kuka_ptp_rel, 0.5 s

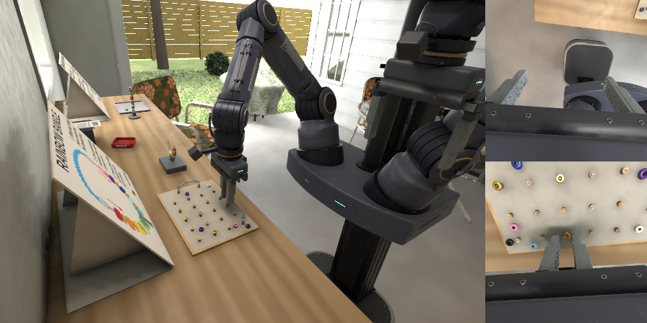R joints -8 43 13 98 -36 52 44, 469 -83 45, 0 0 -100, 0 -100 0, 18. L joints -25 -4 -11 100 -20 90 15, 341 244 305, 0 0 -100, 0 -100 0, 110. Torso joints 526. Base. Camera 765 431 466, -49 -74 -47, -85 53 5

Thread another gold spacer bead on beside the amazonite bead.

R: PTP_REL {A1 0.18, A2 -0.08, A3 -0.01, A4 -0.02, A5 0.02, A6 0.03, A7 -0.22}
